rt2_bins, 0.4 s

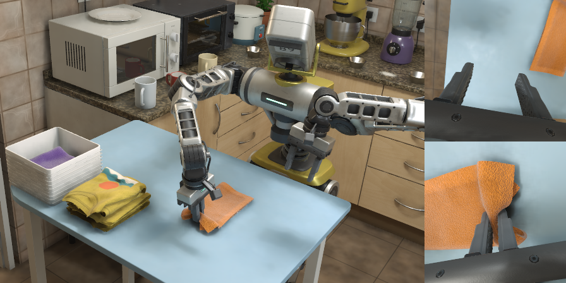R 503 14 24, -19 -1 -98, 98 4 -19, 9. L 334 219 180, 11 -15 -98, 4 -99 15, 60. Base. Camera 1507 774 906, -72 -52 -46, -61 79 6

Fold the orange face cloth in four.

0 111 127 154 128 101 127 245 128 128 128 128 128 128 117 128 128 128
